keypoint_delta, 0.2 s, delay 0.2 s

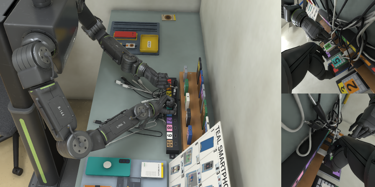R 158 1050 953, 94 34 -5, 5 -1 100, 0, tips 14 34 90, 16 45 92, 6 38 52, -9 34 48, -18 34 43. L 134 1003 1078, 98 14 12, -12 0 99, 12, tips 14 -22 91, 14 -57 91, 6 -36 62, -8 -34 56, -18 -33 50. Base. Camera 1109, 0 71 71, 100 0 0

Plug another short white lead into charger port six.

R501497501499502500499502500t506524479i507474475m500500500r500502500l500501500 L502501499499499505500499497t500500500i500500500m500500500r500500500l500500500 B500500500
